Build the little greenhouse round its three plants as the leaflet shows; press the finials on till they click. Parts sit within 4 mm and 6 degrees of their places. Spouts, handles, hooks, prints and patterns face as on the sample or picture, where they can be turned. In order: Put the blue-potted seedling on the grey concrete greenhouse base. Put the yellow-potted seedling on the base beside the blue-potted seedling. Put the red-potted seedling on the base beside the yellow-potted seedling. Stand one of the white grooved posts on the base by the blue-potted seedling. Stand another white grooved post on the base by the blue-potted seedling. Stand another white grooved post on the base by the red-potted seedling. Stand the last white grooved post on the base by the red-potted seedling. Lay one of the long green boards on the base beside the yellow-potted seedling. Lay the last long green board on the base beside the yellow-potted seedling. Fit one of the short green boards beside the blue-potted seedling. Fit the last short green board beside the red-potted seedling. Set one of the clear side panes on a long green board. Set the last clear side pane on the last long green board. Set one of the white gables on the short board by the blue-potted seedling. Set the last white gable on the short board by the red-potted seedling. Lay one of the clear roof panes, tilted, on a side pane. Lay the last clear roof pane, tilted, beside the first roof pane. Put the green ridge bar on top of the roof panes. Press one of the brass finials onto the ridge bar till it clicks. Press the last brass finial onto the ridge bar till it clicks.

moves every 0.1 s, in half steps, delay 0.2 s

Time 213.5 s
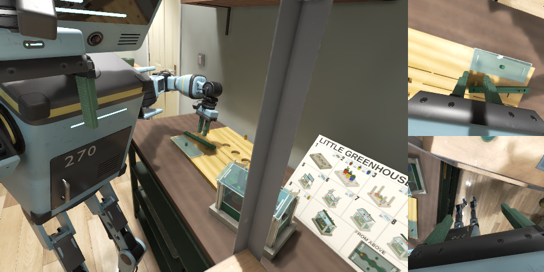C526 R453537312500600500449500414110e396518276 L500619495482598488445500583033e443568539

L434540554498502506500e421478490
L454538536e451470492
L475532521e476478495
L491518509
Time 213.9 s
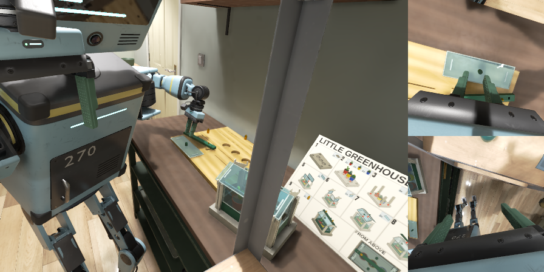C526 R453536312500600500449500414110e396518276 L486627506478597486446500584033e426563537

L499506502
hold
hold
L502516501
L502534501
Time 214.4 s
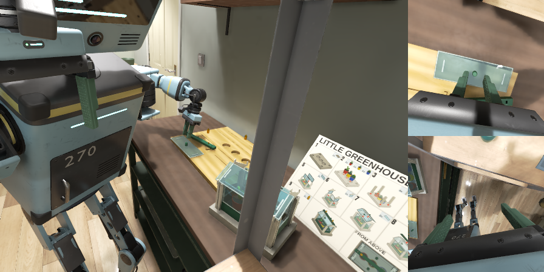C526 R453537312500600500449500414110e396518276 L485630508478597487446499584033e425562537

L500546500
L501546498e509516501
L500538500
L500526500
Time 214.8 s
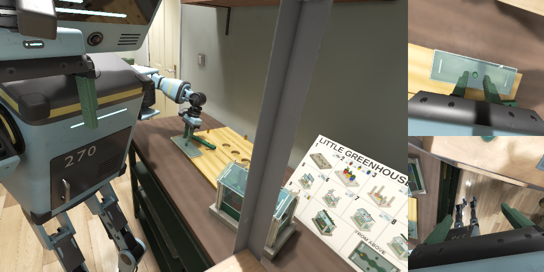C526 R453537312500600500449500414110e396518276 L485637508478597487446499584033e427564537

L500514500
hold
hold
L500500500500500500466
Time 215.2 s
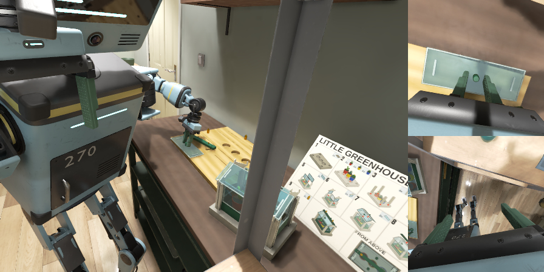C526 R453537312500600500449500414110e396518276 L485642508478597487446499584033e428565537

hold
hold
hold
hold
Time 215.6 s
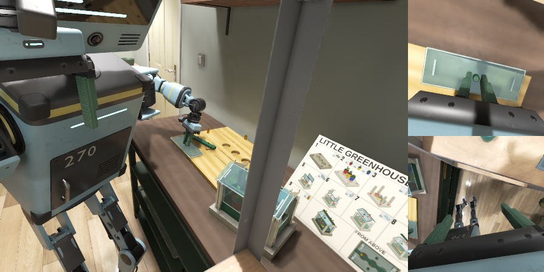C526 R453537312500600500449500414110e396518276 L485642508478597487446499584013e428565537

hold
L501478498
L503452495
L509428484499500502500e500492500
L521414471497498505500e521494505
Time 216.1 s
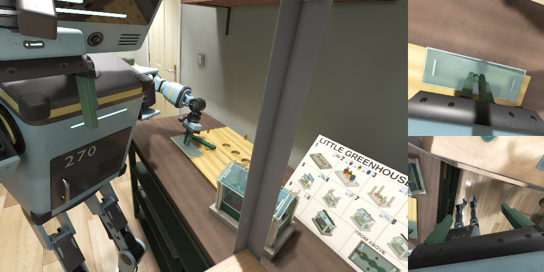C526 R453537312500600500449500414110e396518276 L485639508478597487446499584012e427563537

L536414452494496508500e555492509
L547424438493496510500e578494511
L555438426493496510500e599498506
L560446420493494510500e610498500
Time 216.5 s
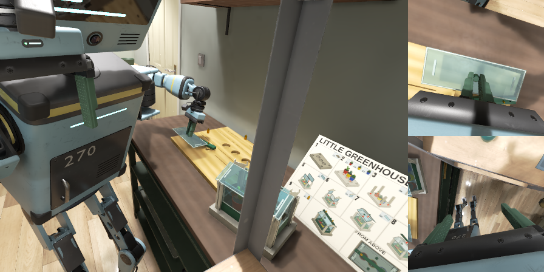C526 R453537312500600500449500414110e396518276 L491621500475595484445500583012e437562539

L562456416493494510500e613498492
L564462413493494510500e618498483
L563468412492494511500e613498475
L564470410490494510500
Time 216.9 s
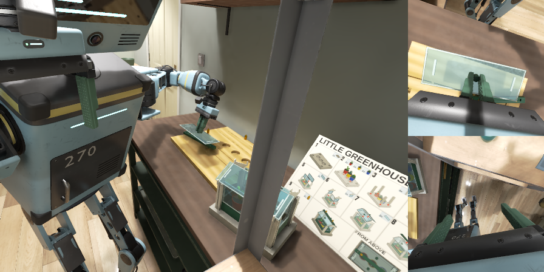C526 R453537312500600500449500414110e396518276 L504611482469592478441499581012e462561538

L562474409490494510500
L563472408490494510500
L561474408492494511500
L561474408490494510500
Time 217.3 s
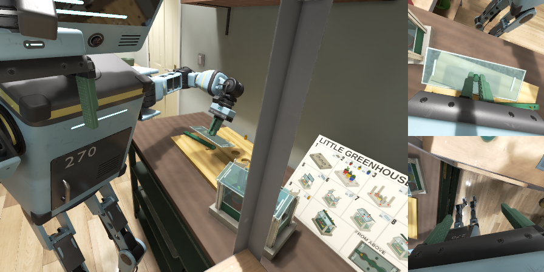C526 R453537312500600500449500414110e396518276 L518604463462588470438500578012e485560529

L561474408490492510500
L561472408490492510500e578488433
L559472407491494509500
L559472407491494509500
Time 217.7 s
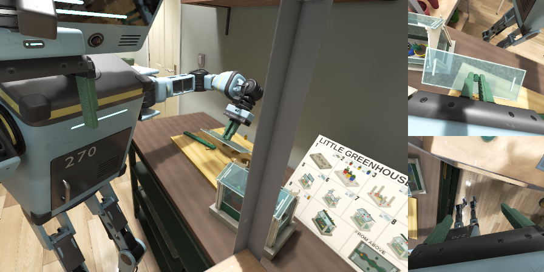C526 R453537312500600500449500414110e396518276 L532599443456582463434499575012e503559516

L557478406491494509500
L559480404490494507500
L557486406493496507500e549494410
L556492407493496507500e543494405
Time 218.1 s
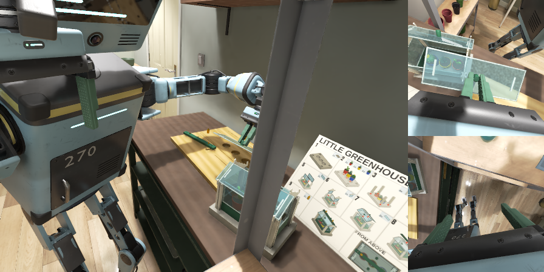C526 R453537312500600500449500414110e396518276 L545593423453576456431499573012e517558498

L552504414494496505500
L544518428495496504500
L528530454
L515530479
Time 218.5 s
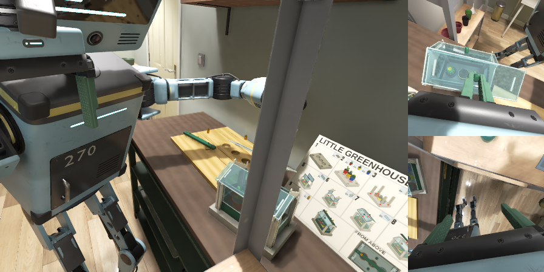C526 R453537312500600500449500414110e396518276 L556593403450571451429499571012e526558478

L505518496
L502506501
hold
hold
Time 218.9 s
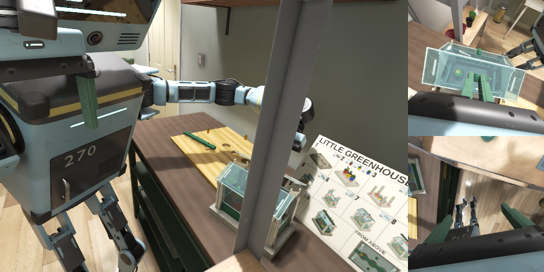C526 R453537312500600500449500414110e396518276 L559597399450571450429500570012e526560474

L499510502498500503500
L500518503494498505500
L502524504494498505500
L502522501495500504500
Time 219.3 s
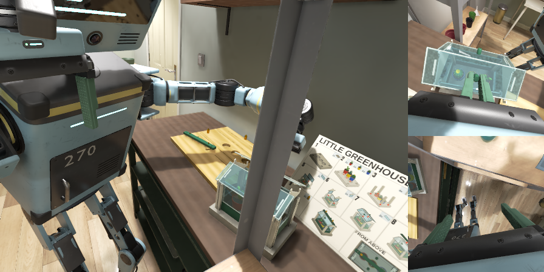C526 R453537312500600500449500414110e396518276 L559599399449569448428500570012e526561475

L500520500
L500518500
L500512500503500500500
L500508500505500496500
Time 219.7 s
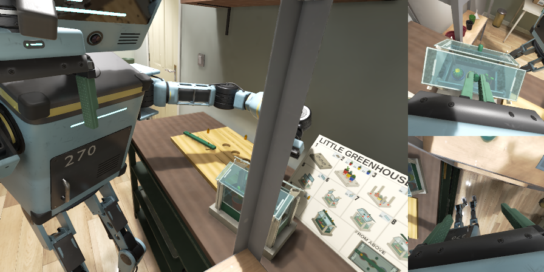C526 R453537312500600500449500414110e396518276 L560604399448567447428500570012e526564474

L500506500507500493500
L500504500506500492500
L500502500503500495500
hold
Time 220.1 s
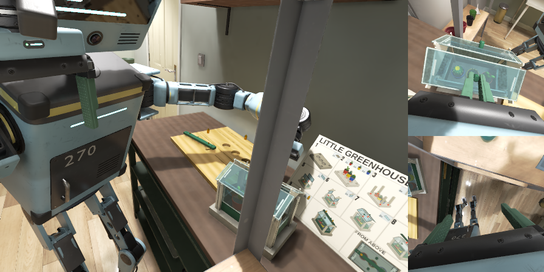C526 R453537312500600500449500414110e396518276 L560605399451571450428500570012e526563475

L500500500
hold
L500500500500500500511
hold
